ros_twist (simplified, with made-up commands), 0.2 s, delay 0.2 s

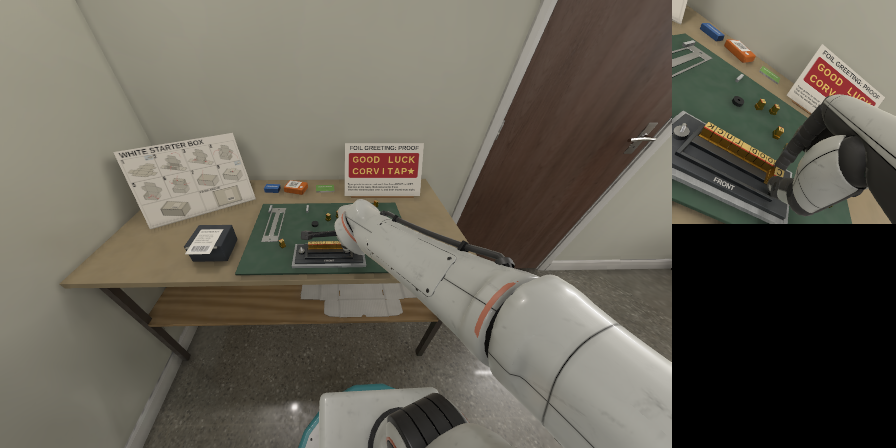R 524 97 92, 20 -1 -98, 98 -8 20, 1, tips 21 50 176, 23 80 177, 9 64 89, -14 61 79, -31 59 72. Base. Head -3 40. Camera 25 153 590, 77 -3 -64, -4 -100 0

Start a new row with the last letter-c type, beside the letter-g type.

twist: {linear: {x: 0.000, y: 0.000, z: 0.000}, angular: {x: 0.00, y: 0.00, z: 0.00}}
gripper: {position: 0.000}
thumb: {thumb_x: 0.000, thumb_y: 0.000, thumb_z: 0.000}
index: {index_x: 0.000, index_y: 0.000, index_z: 0.000}
middle: {middle_x: 0.000, middle_y: 0.000, middle_z: 0.000}
ring: {ring_x: 0.000, ring_y: 0.000, ring_z: 0.000}
little: {little_x: 0.000, little_y: 0.000, little_z: 0.000}
cmd_vel: {linear: {x: 0.000, y: 0.000}, angular: {z: 0.00}}
head: {pan: 0.00, tilt: 0.00}
